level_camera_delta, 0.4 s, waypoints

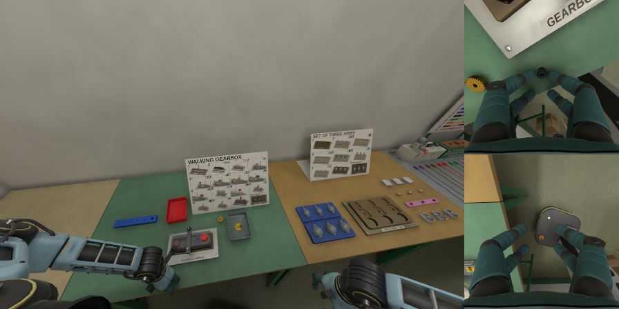R 291 652 72, 0 100 -1, 13 0 -99, 41, tips 19 -29 131, 19 28 131, -19 28 131, -19 -29 131. L -251 764 127, -2 100 -5, 93 0 -36, 20, tips 19 17 131, 19 -18 131, -19 -18 130, -19 17 131. Base. Camera 780, 0 65 76, 100 0 0

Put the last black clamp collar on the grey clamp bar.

R500500500500500500501i500500500m500500500r500500500 L500502500500500500480t500495500i500505500m500504500r500495500 B500500500
